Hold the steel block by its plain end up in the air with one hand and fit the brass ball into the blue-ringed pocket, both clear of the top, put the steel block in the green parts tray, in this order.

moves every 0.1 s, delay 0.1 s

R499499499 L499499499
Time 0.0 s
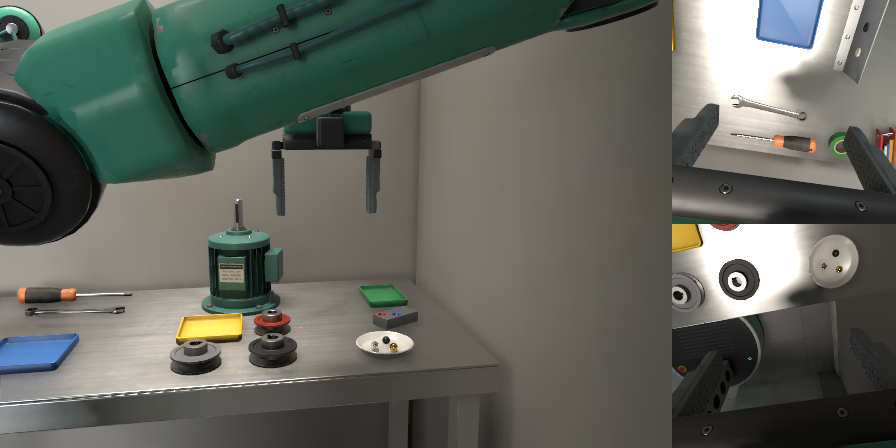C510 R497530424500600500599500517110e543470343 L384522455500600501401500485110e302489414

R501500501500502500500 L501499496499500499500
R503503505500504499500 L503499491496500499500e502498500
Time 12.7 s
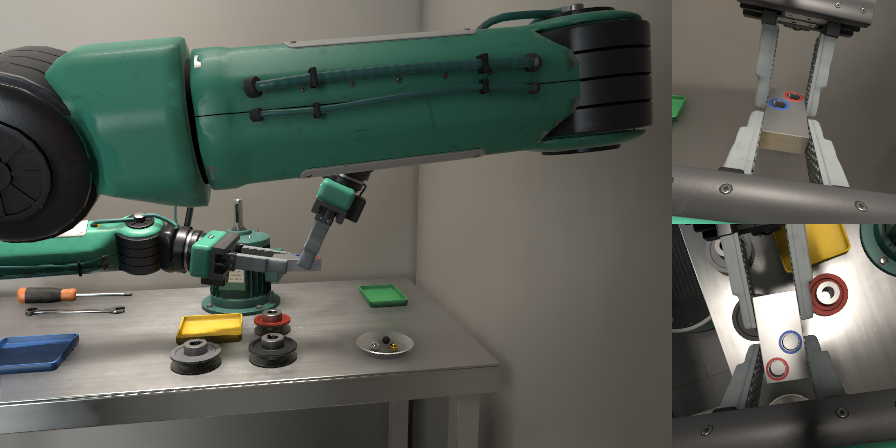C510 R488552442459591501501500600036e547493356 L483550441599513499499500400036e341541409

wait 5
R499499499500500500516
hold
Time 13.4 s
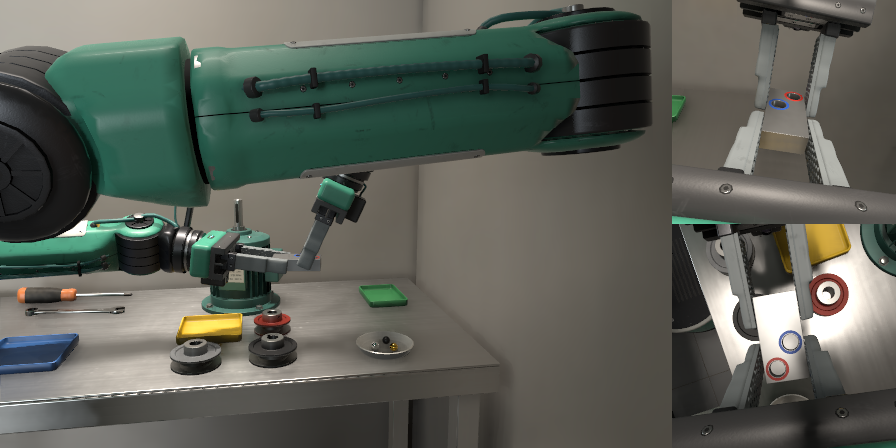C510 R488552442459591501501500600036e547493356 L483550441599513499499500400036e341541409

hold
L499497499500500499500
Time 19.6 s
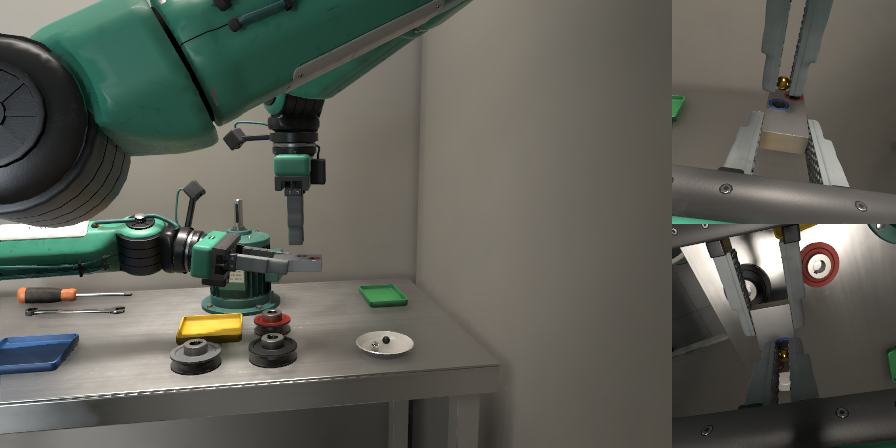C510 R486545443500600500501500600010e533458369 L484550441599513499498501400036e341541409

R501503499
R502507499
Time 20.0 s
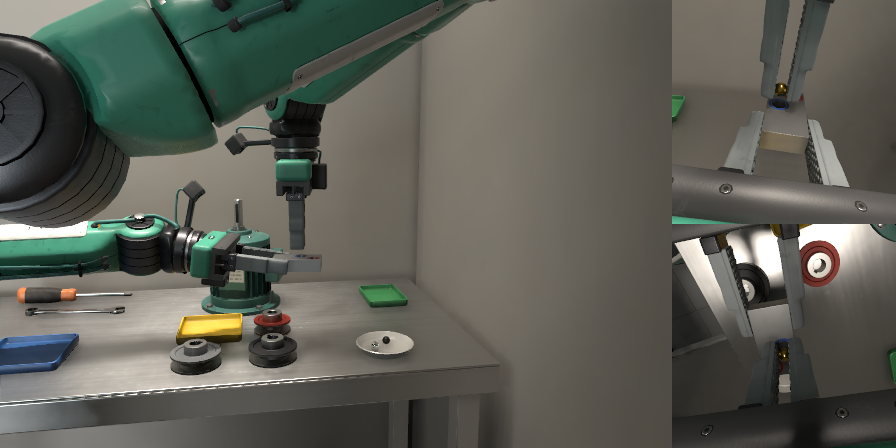C510 R486547444500600500501500600010e533459369 L484550441599513498498500400036e341541409

R500505498
R499503499
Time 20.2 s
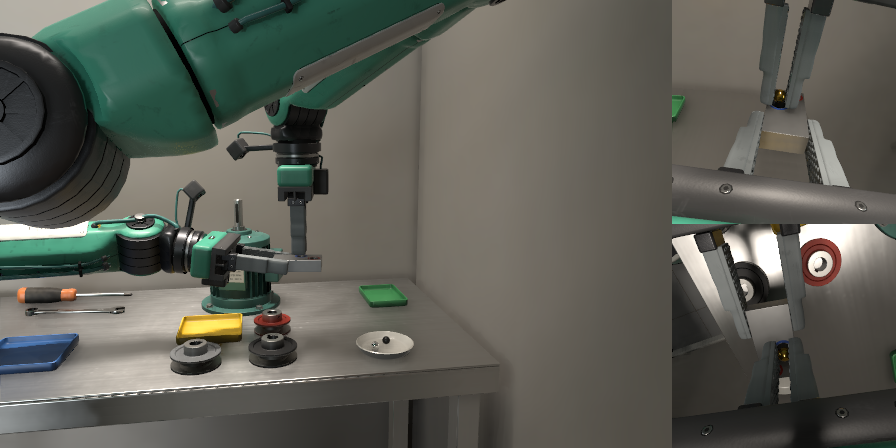C510 R487549443500600500501500600010e533460370 L484550441599513498498500400036e341541409

R499501499
hold
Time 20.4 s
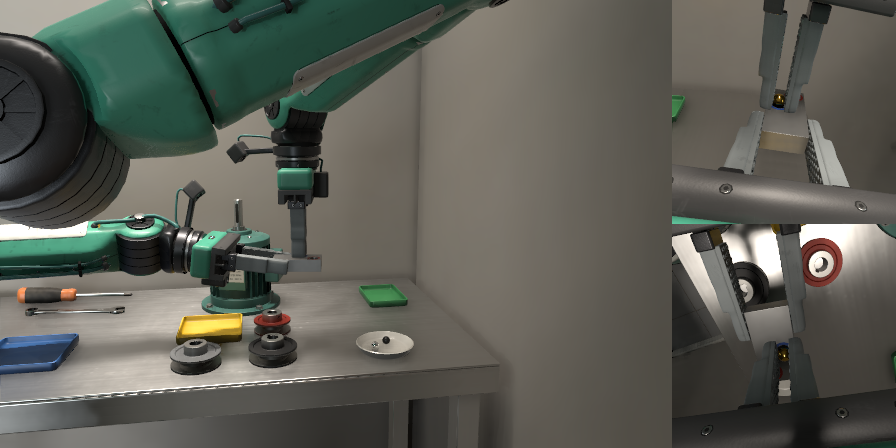C510 R487550444500600500501500600010e533460370 L484550441599513499498500400036e341541409

R499499498500500500512
hold
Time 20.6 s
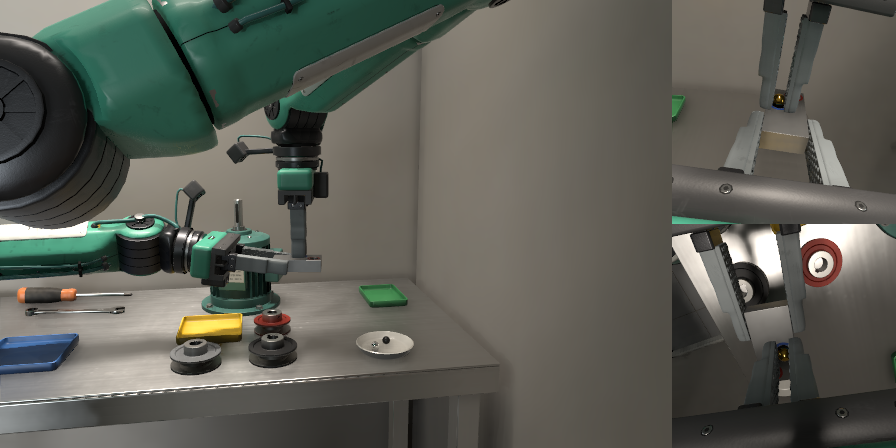C510 R487550444500600500501500600010e533460370 L484550441599513499498500400036e341541409

hold
hold
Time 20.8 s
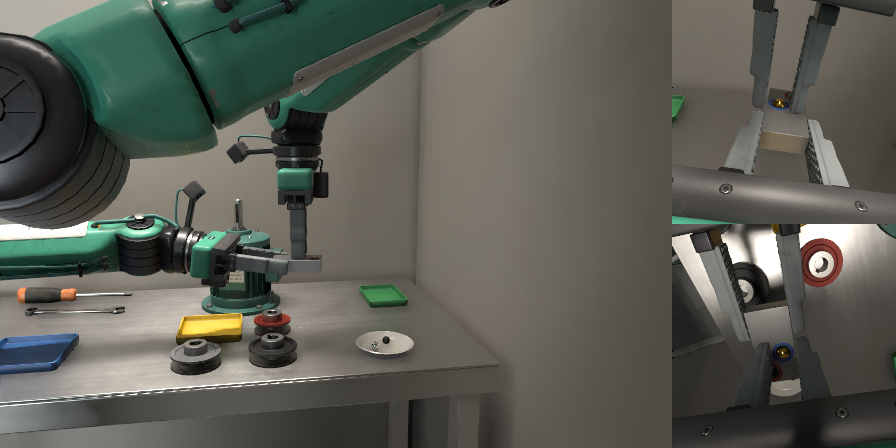C510 R487550444500600500501500600022e533460370 L484550441599513498498501400036e341541409

R499498499500500500532
R500494498
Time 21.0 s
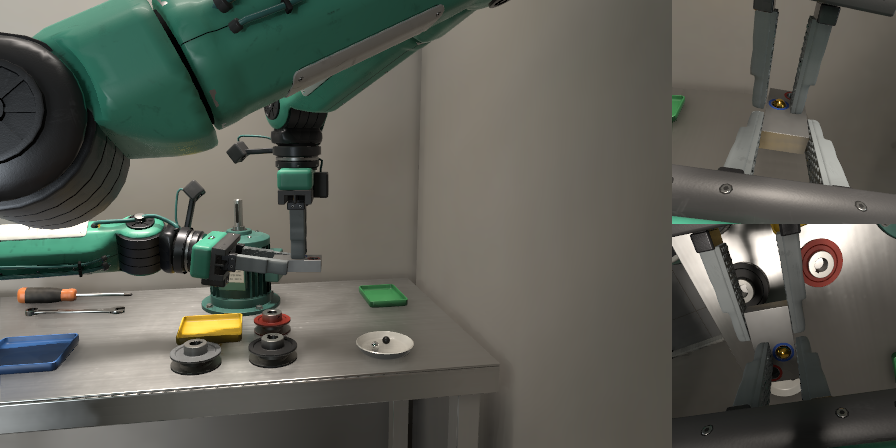C510 R487550444500600500501500600032e533460370 L484550441599513498498501400036e341541409

R501490497
R504489494
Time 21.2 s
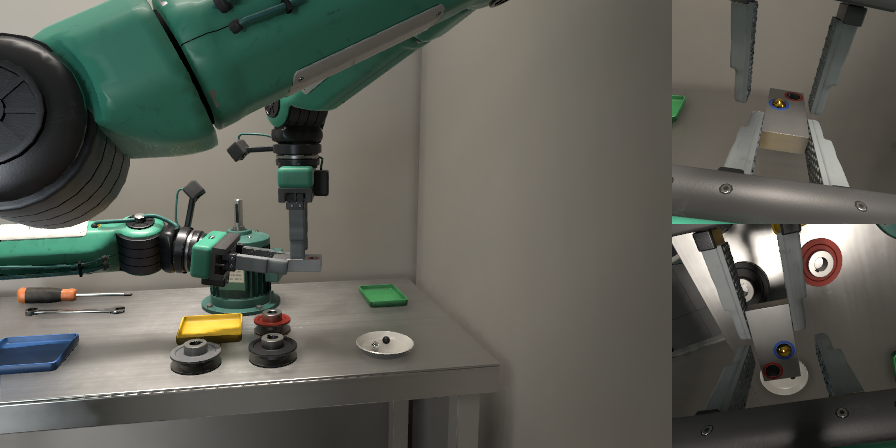C510 R487548443500600500501500600054e533460370 L483550441599513499498500400036e341541409

R506492493
R504496495
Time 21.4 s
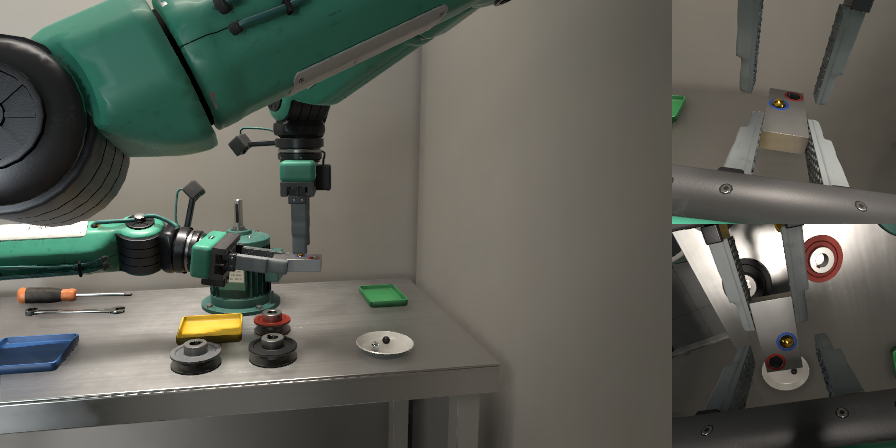C510 R488546442500600500501500600054e534460368 L483550441599513499498500400036e341541409

R501498497
hold
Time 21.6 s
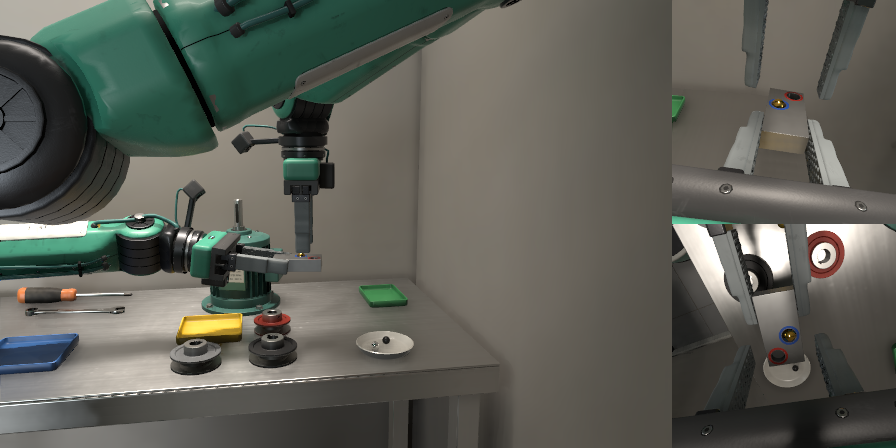C510 R489546442500600500501500600054e535461366 L484550441599513499498500400036e341541409

hold
R500502498
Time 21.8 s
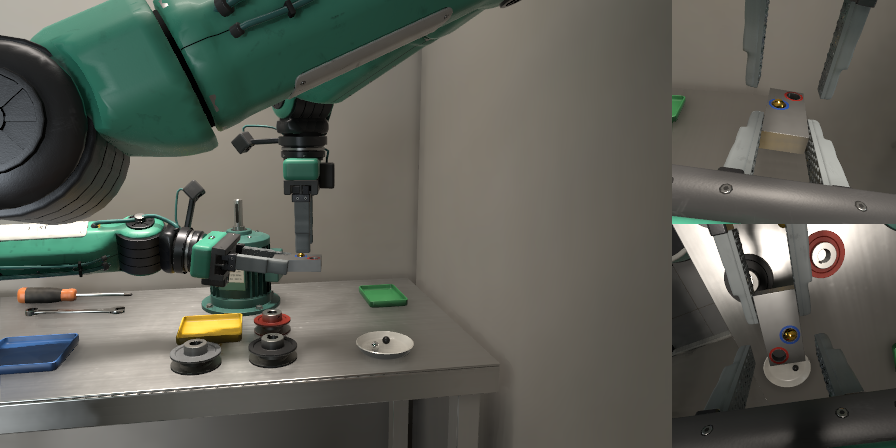C510 R489546442500600500501500600054e535461366 L483550441599513499498500400036e341541409

R500505498
R499510498
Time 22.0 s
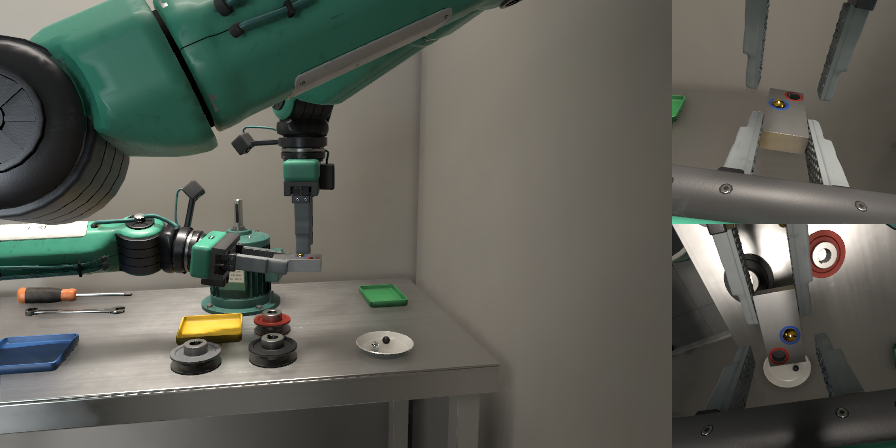C510 R489547442500600500501500600054e535461366 L483550441599513499498500400036e341541409

R499513499
R499511499
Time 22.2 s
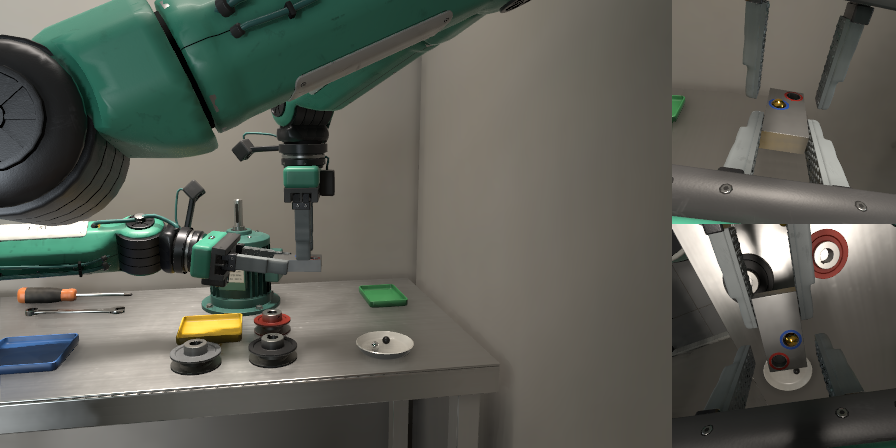C510 R489550441500600500501500600054e535462367 L484550441599513499498500400036e341541409

R499507498
R499503498
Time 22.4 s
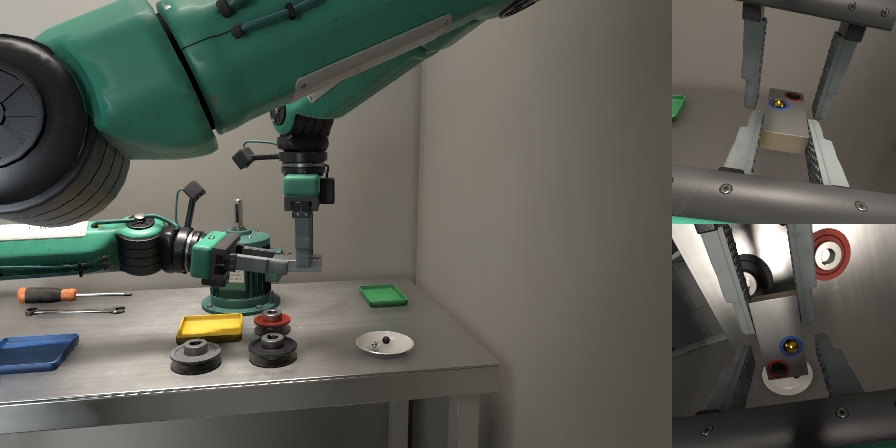C510 R489552442500600500501500600054e535463368 L484550441599513499498500400036e341541409

hold
hold
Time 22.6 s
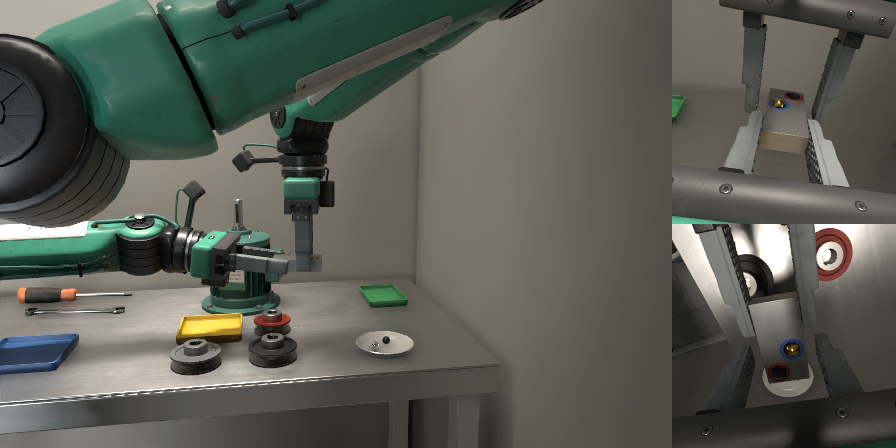C510 R489553441500600500501500600054e535463368 L484550441599513498498500400036e341541409

R499499499500501500460
R499499499500501500460
R500498499500500499460
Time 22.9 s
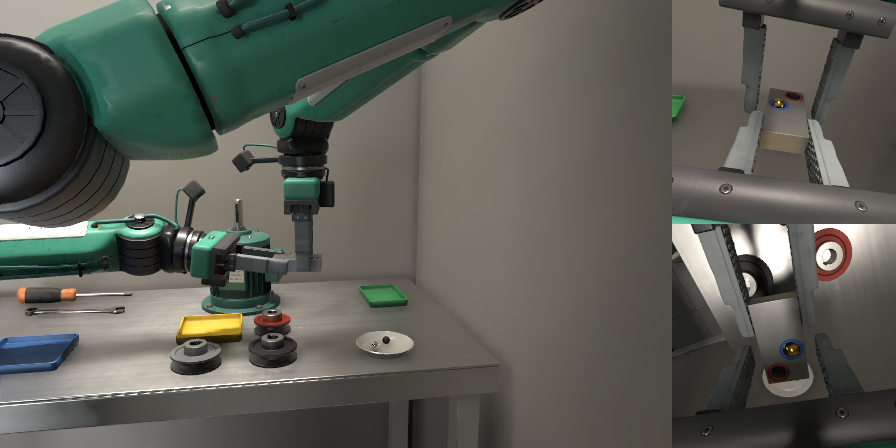C510 R489553442500600500501500600052e535463368 L483550441599513498498500400036e341541409

R500498499500500499464
hold
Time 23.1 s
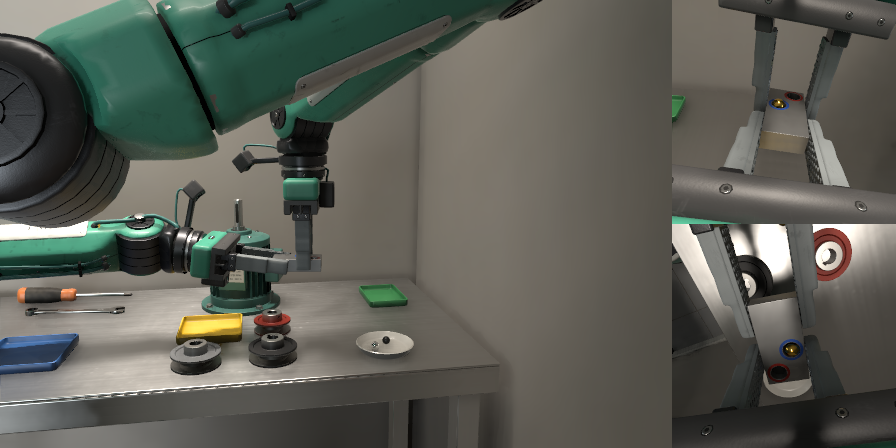C510 R489553442500600500501500600036e535463368 L484550441599512499499500400036e341541409

hold
L498498498500500500526
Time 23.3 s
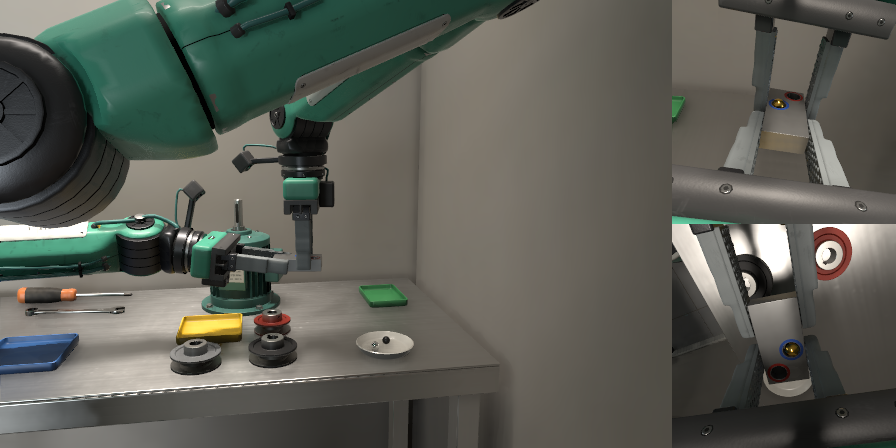C510 R489553442500600499501501600036e535463369 L484550441599512499499500400036e341541409

hold
R499498498
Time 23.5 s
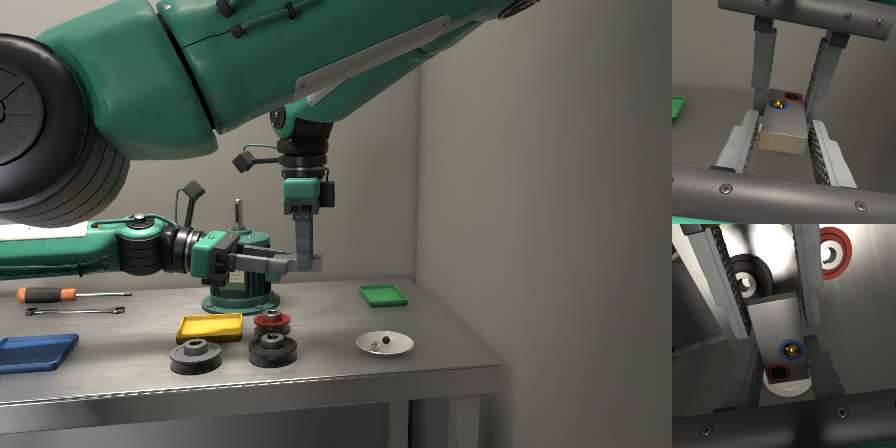C510 R489553442500600499502501600036e535463369 L483550441599512499498500400055e341541409

L499499499
L499499499
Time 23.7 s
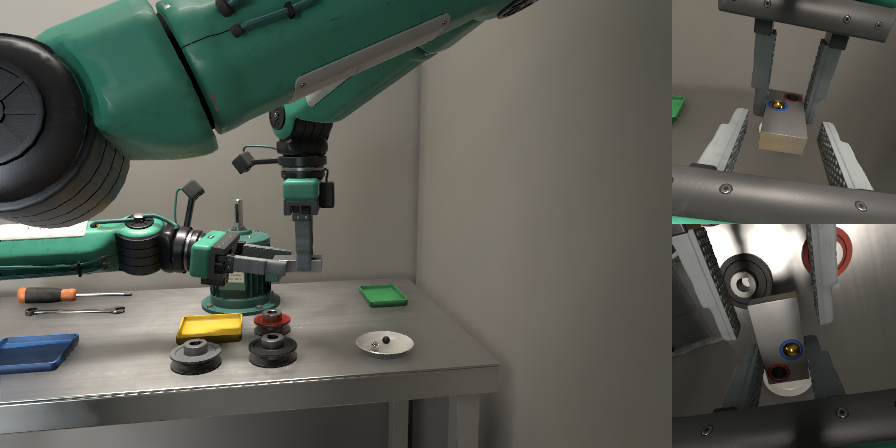C510 R489553442501600499502501600036e535463369 L483550441599512499498500400062e341541409

L496499498
R500497499 L490499498
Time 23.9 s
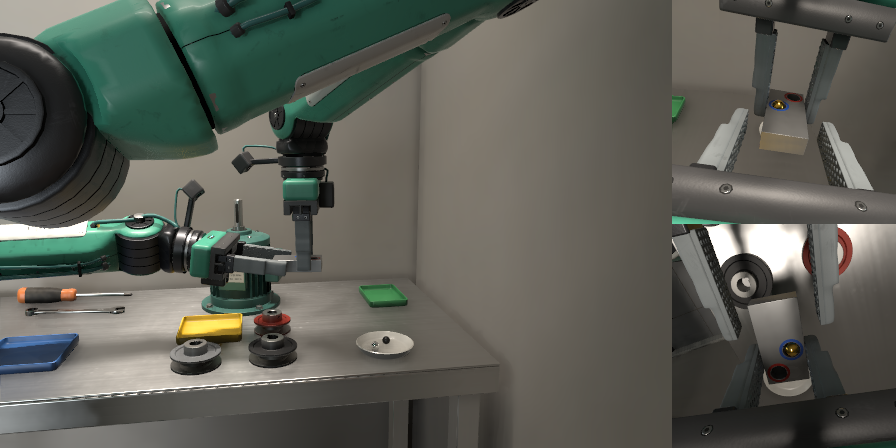C510 R489553441501600499502501600036e535463369 L483550441599512498498500400062e341541409

R505497499 L482498499
R512496500501500500500 L476498499
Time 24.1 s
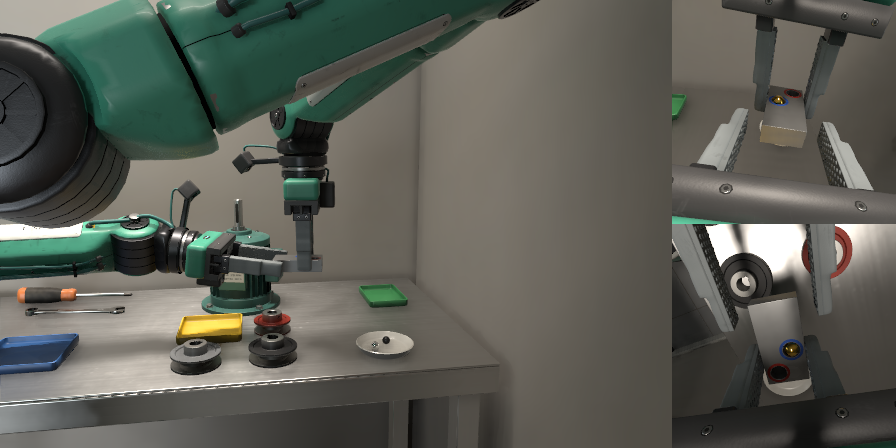C510 R489553442501600499502501600036e535463369 L481550441599512499498500400062e339541409

R523496504e507508491 L474499499
R531496509500503500500e505507494 L475499498
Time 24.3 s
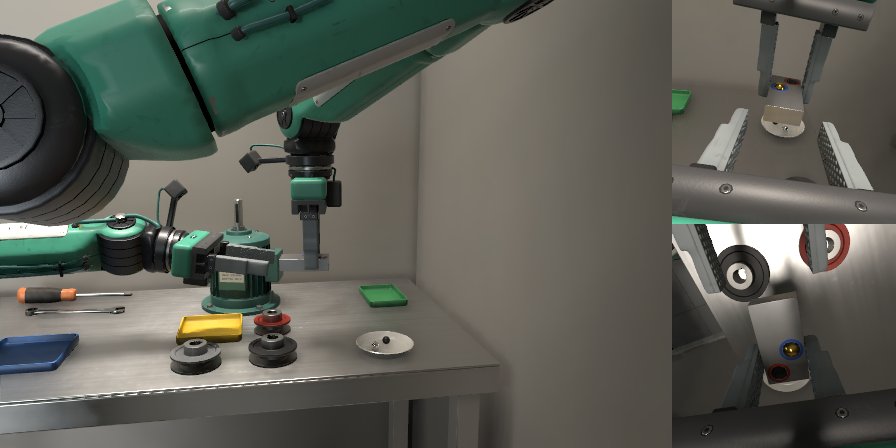C510 R493553442501600500501500600036e536464367 L475550441599512499499500400062e334541410

R529498515500509500500e501504502 L481499498
R522499519500515500500e497500510 L487499499
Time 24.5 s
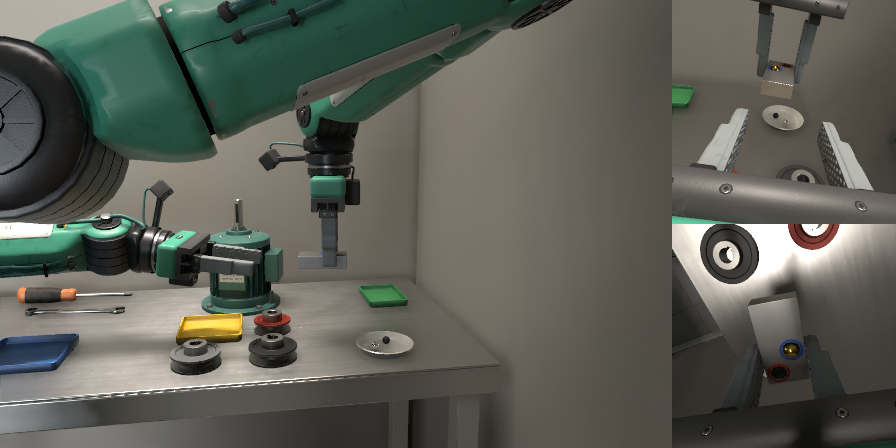C510 R500552445500600500505500600036e537466365 L471550441599512499499500400062e329541410

R517499523501518500500e492496517
R514499525501519500500 L497499499
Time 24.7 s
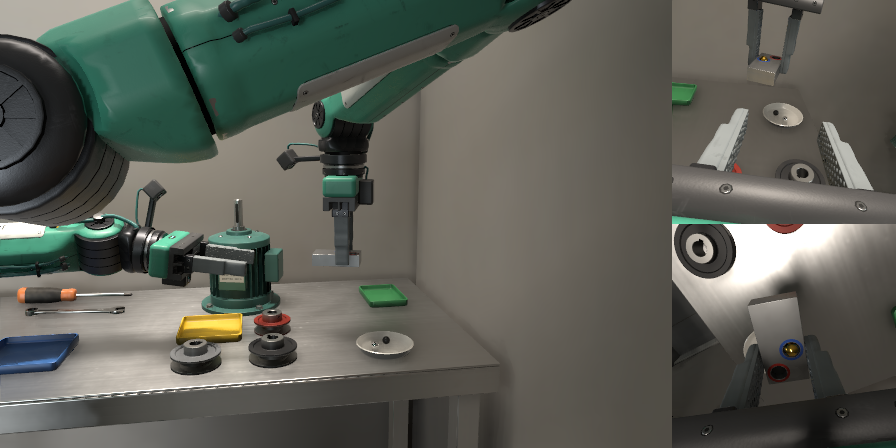C510 R504553449500600500517500599036e537466367 L469550441599512499499500400062e326541410

R511500526501518500500
R509501527500518500500
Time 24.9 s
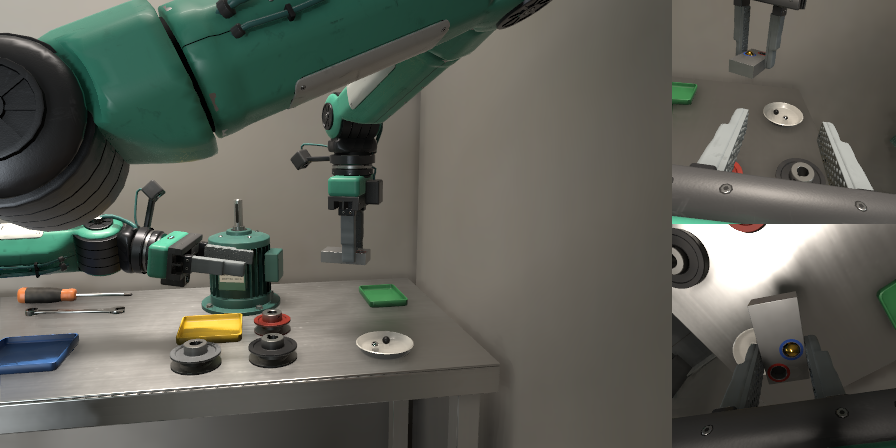C510 R508553455500600500531500595036e535465370 L468550441599512499499500400062e326541410

R509501527500519500500
R509501527501519500500
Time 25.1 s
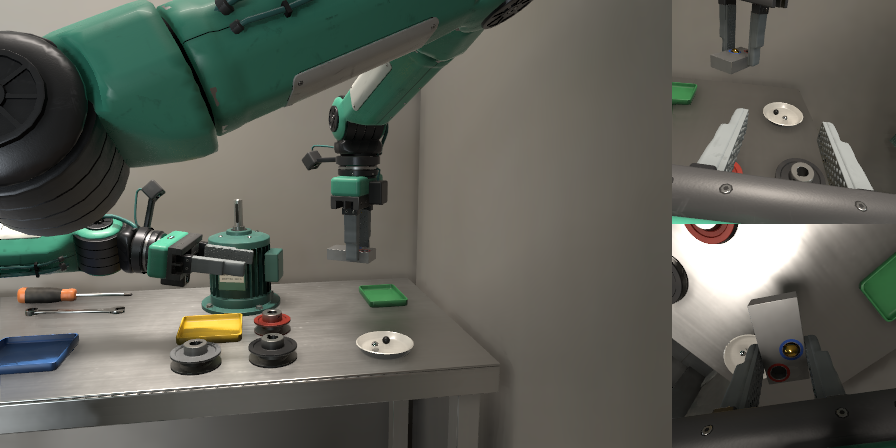C510 R510554461500600499543500590036e533464376 L469550441599512499499500400062e326541410

R509501527501518500500
R509501526501518500500
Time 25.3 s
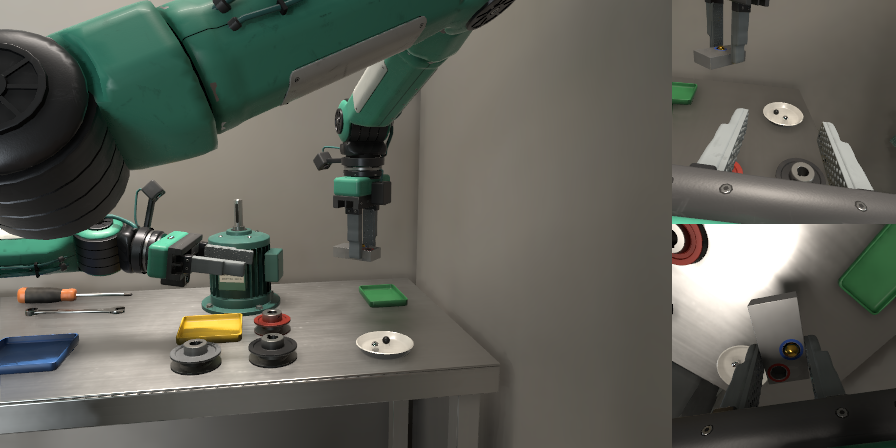C510 R513555467500600500556500583036e530463381 L468550441599512499499500400062e326541410

R509501527501519500500
R508501527501519500500
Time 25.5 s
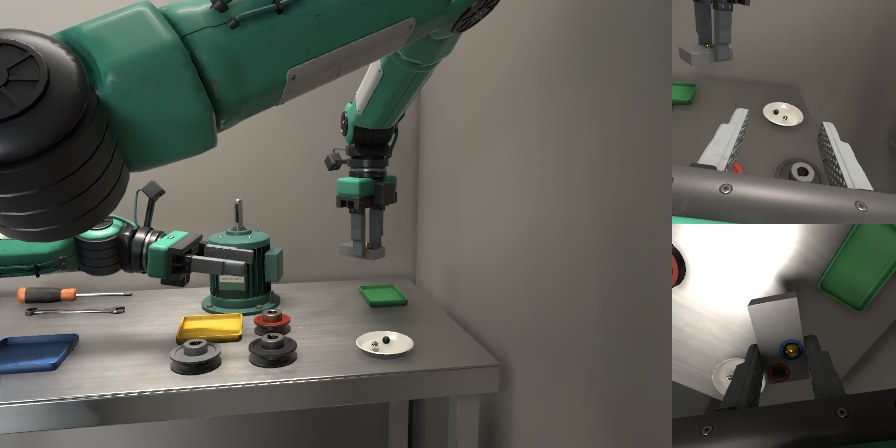C510 R515556473500600500567500575036e527463386 L468550441599512499499500400062e326541410

R508502527501518500500
R509503526501518500500
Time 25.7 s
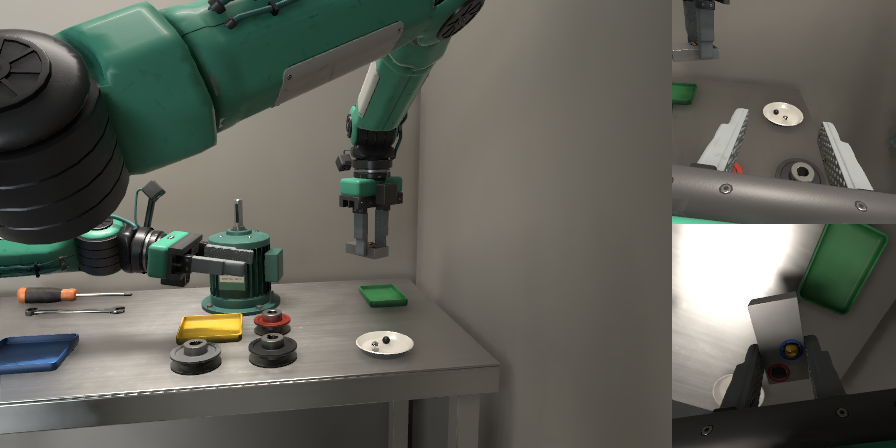C510 R517557479500600500576500564036e524464391 L468550441599512499499500400062e326541410

R509505525500518501500
R508508524500518501500
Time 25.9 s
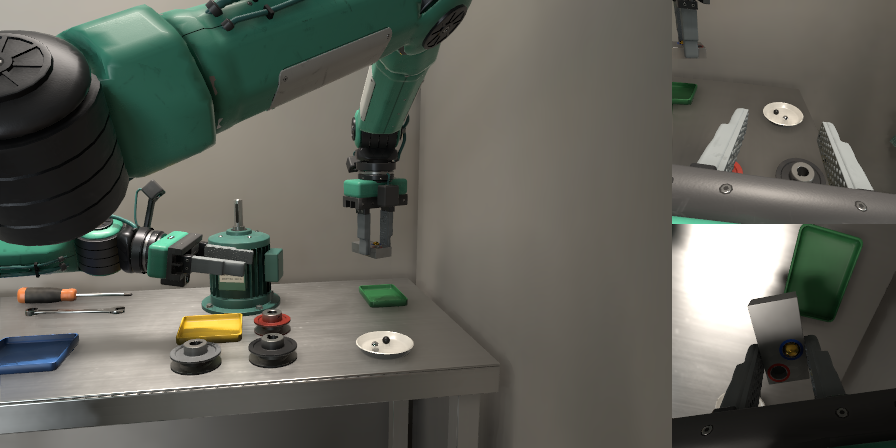C510 R520558485500600500584500554036e520466397 L468550441599512499499500400062e326541410

R507513522501518500500
R506518518501518499500
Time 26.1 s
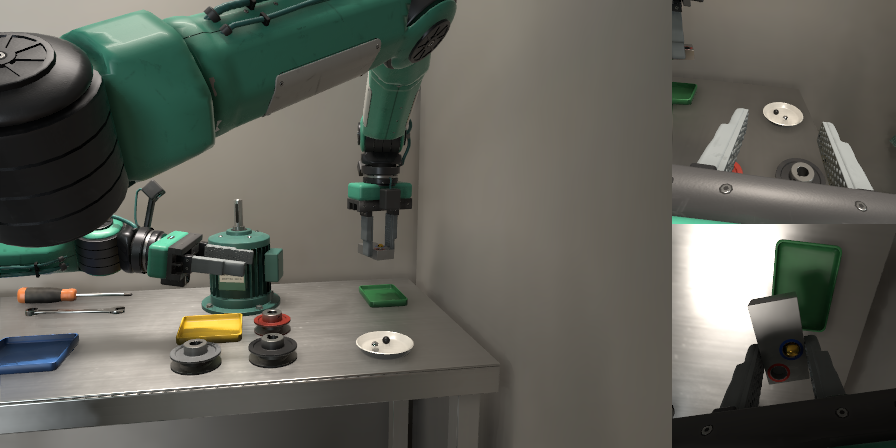C510 R522561490499600499591501542036e517469402 L469550441599512499499500400062e326541410

R504521511501517500500e486517521
R501522505500515500500
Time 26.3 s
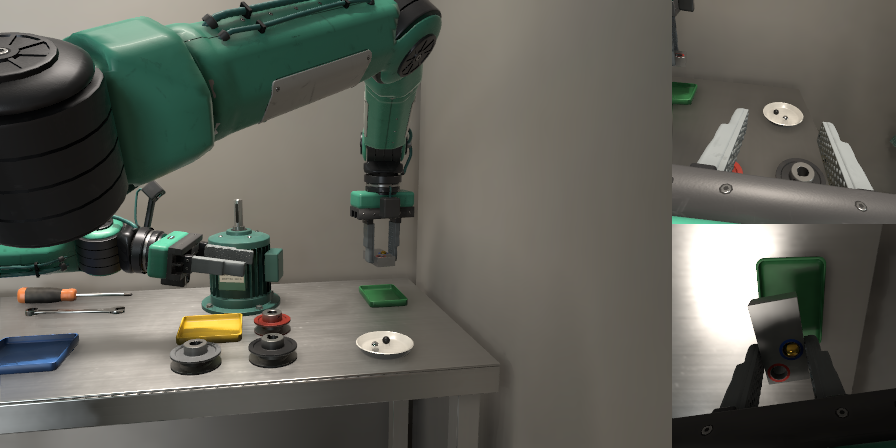C510 R523566494500600500596500529036e514472407 L468550441599512499499500400062e326541410

R500518501 L499498498
R499513499501503500500
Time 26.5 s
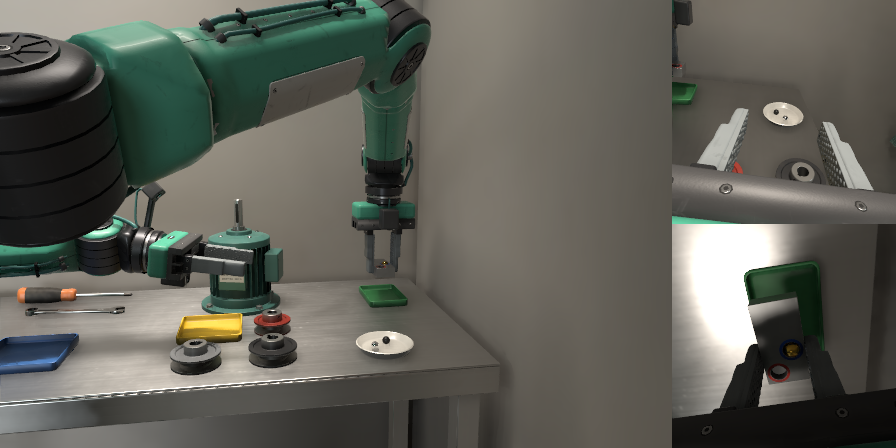C510 R524571495500600499598500520036e512475410 L469550441599512499499500400062e326541410

R499506498
hold
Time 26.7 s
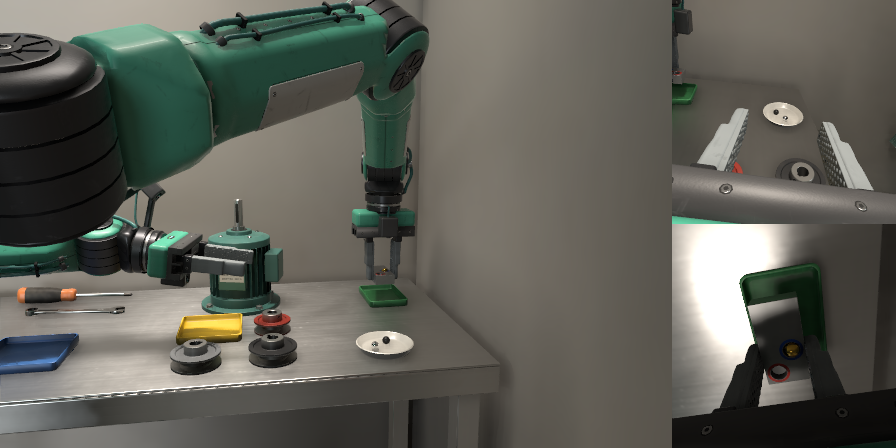C510 R524574495500600500598500518036e512477411 L468550441599512499499500400062e326541410

hold
hold
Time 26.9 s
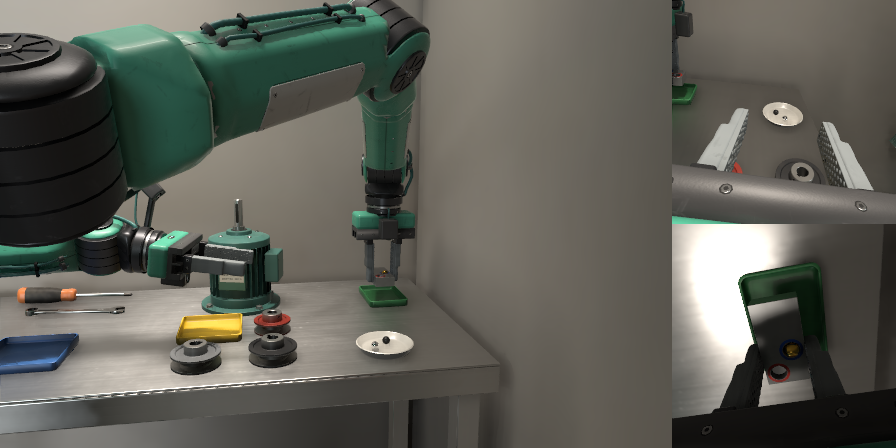C510 R524574495500600500598500518036e512477411 L469550441599512499498500400062e326541410

hold
hold
L499498498
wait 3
R500500499 L499498499
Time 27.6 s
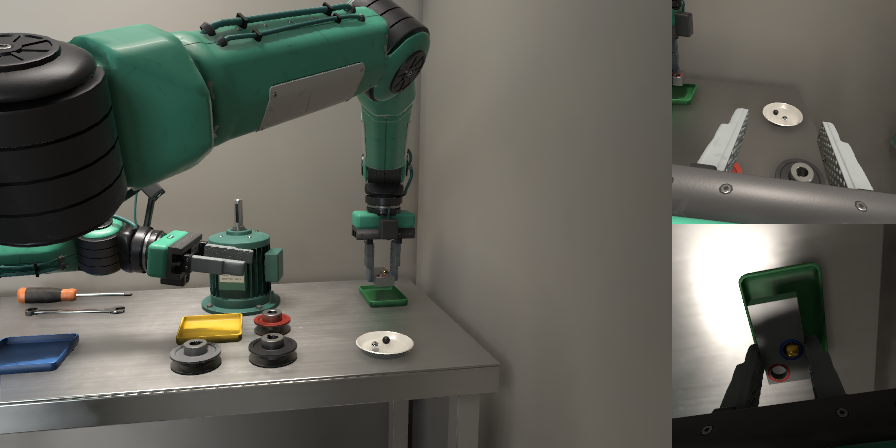C510 R524574495500600500598500519036e512477411 L468550441599512499498500400062e325541410

R502504499500500499500
R502510499e491508511
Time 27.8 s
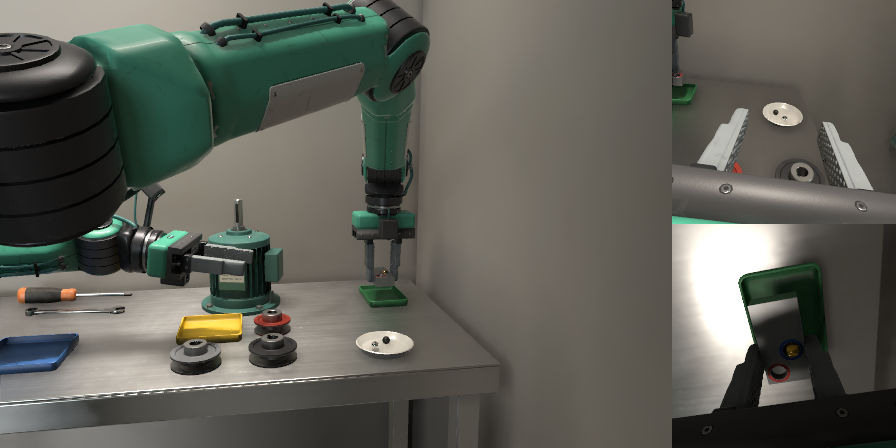C510 R524574495500600500598500519036e512478411 L468550441599512499498500400062e325541410

R501515499500499500500e477502518
R498514498e466496524
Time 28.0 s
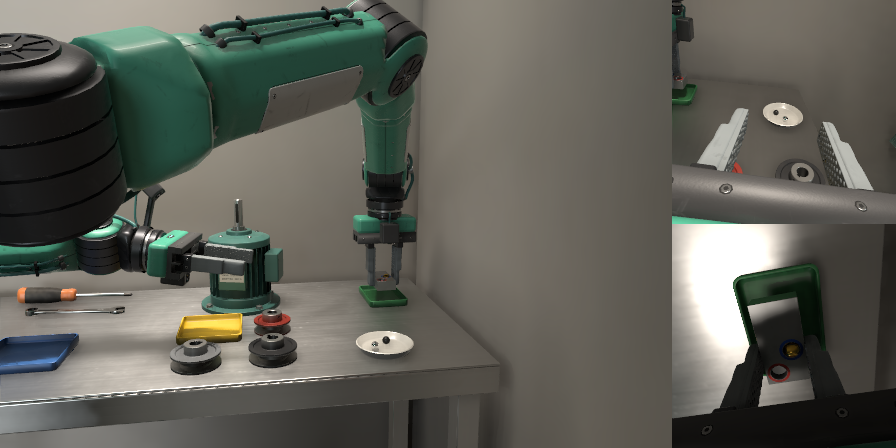C510 R525577495500600500598500519036e511479412 L468550441599512499498500400062e325541410

R498507499e464494522
R499500499501500499500e477498514
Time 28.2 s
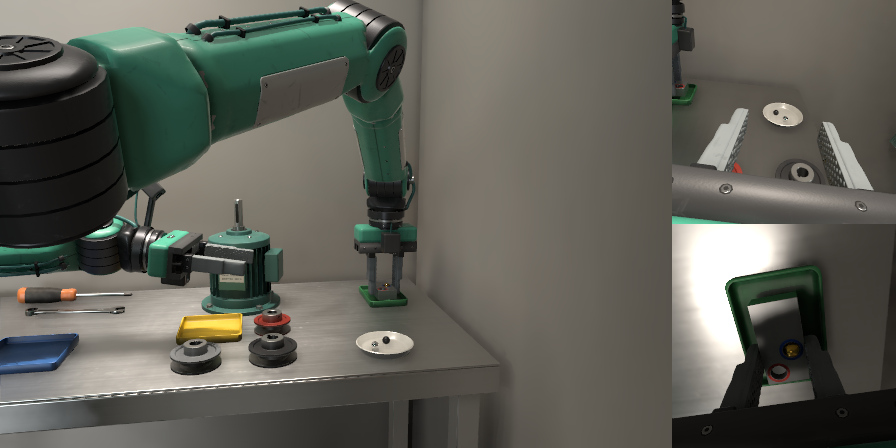C510 R525581495500600499598500519036e504477417 L469550441599512499498500400062e325541411

R500498498e492503506
R501498497e498504502
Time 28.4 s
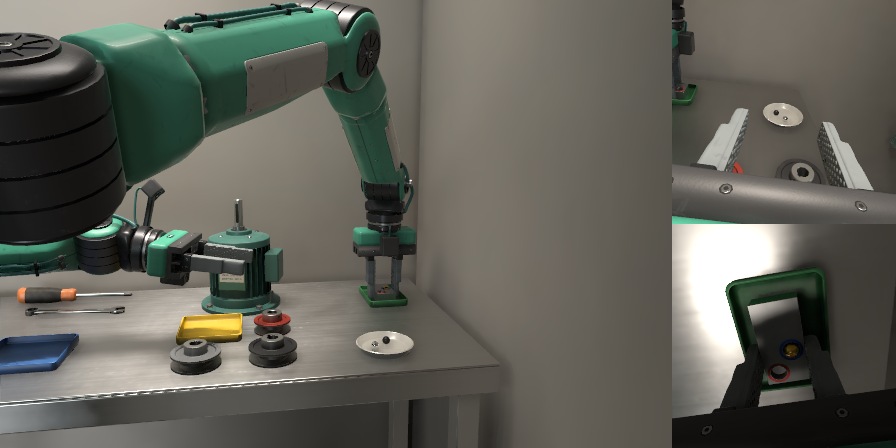C510 R525582495500600500598500519036e499475420 L468550442599512499498500400062e325541410

hold
hold
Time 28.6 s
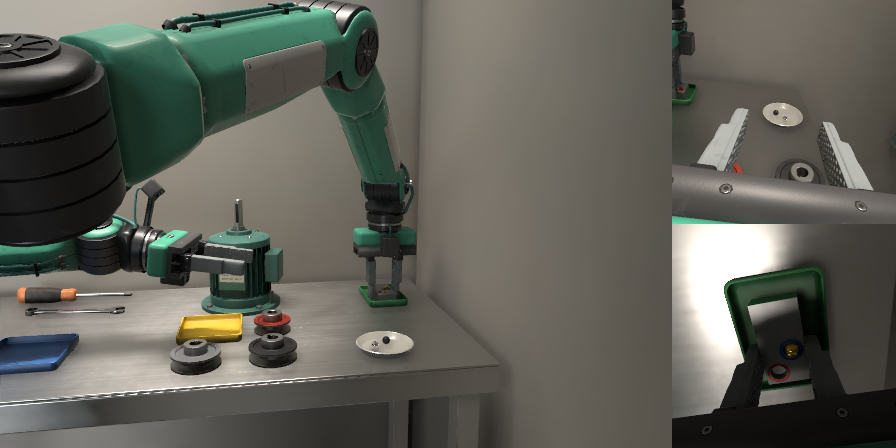C510 R525582495501600500598499519036e498475420 L469550441599512498498500400062e326541411

hold
hold
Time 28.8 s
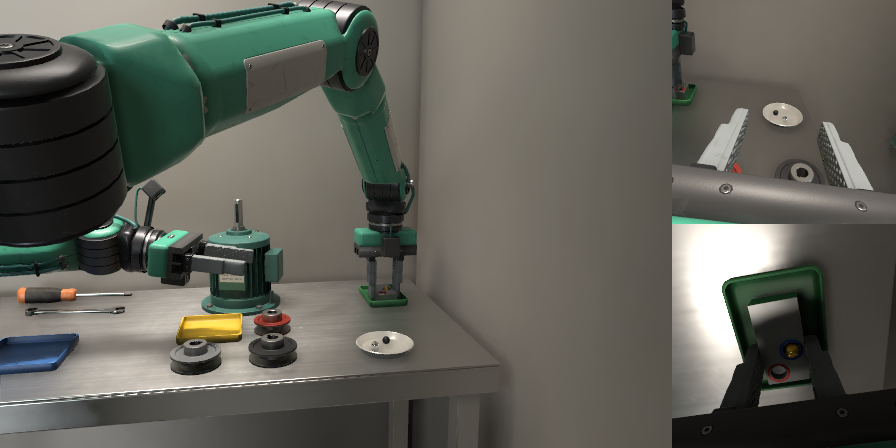C510 R525582495501600500598499519036e498475420 L469550441599512498498500400062e326541411

R499498498501500500510
R499498498501500500507
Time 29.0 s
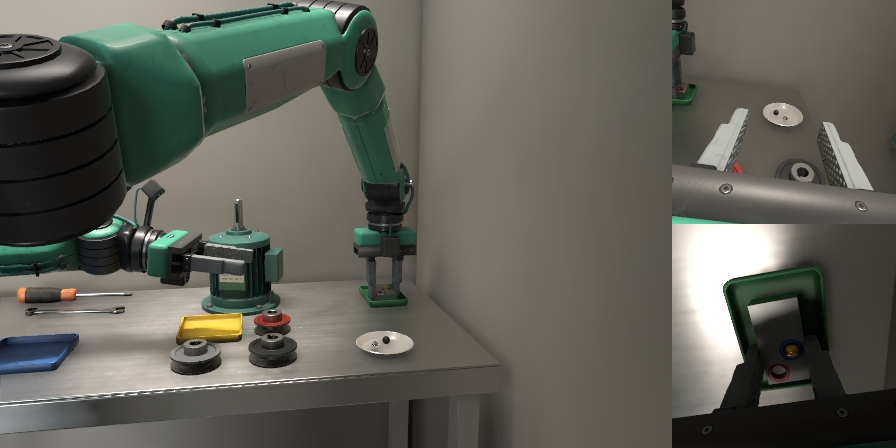C510 R525582495501600500598499519036e498475420 L468550441599512499498500400062e325541411

hold
hold
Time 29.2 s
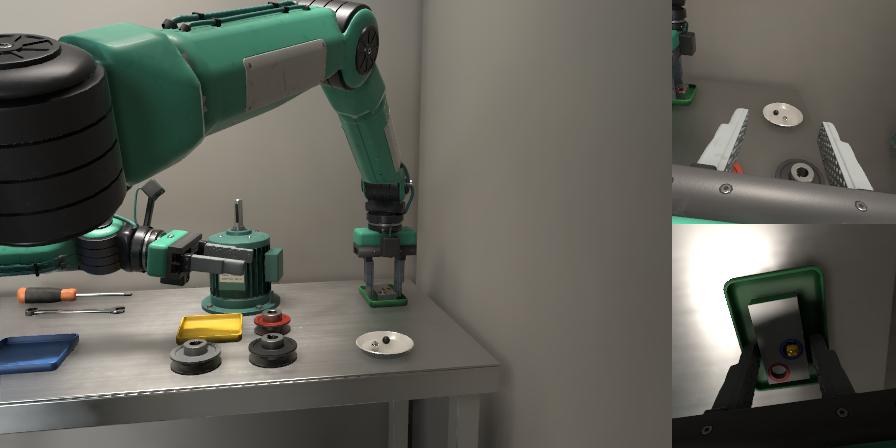C510 R525582495501600501598499519043e498475420 L468550441599512499498500400062e325541411

hold
R499497500
R500493500499500500500e501506501
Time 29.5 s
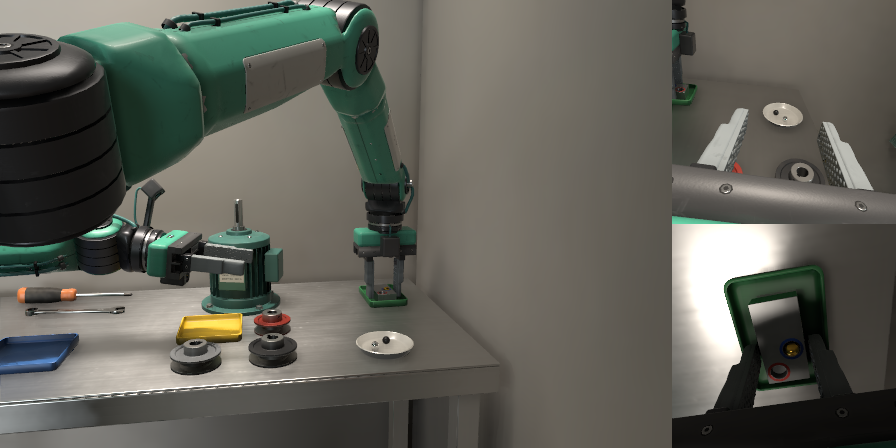C510 R525582495501600501598499519043e499475420 L468550441599512499498500400062e326541411

R500486499e506502497
R499478497500500500537e511496493
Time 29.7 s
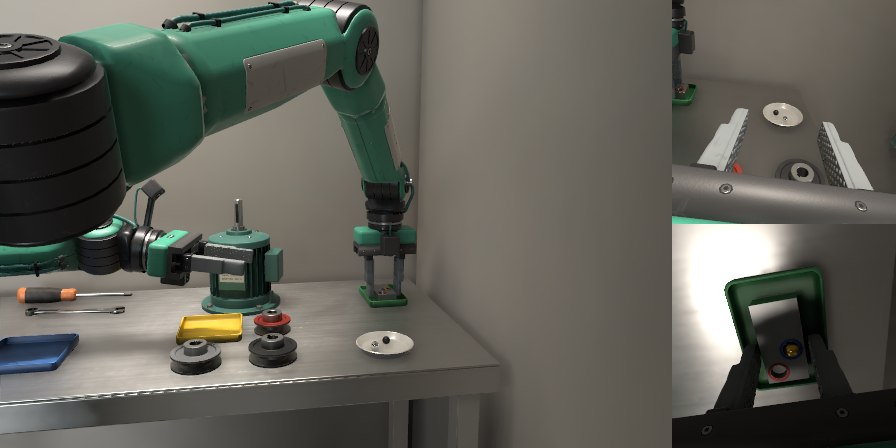C510 R525581495500600500598499519043e499475420 L468550441599512499498500400062e326541411

R497468493e513486487
R496460489e516480481
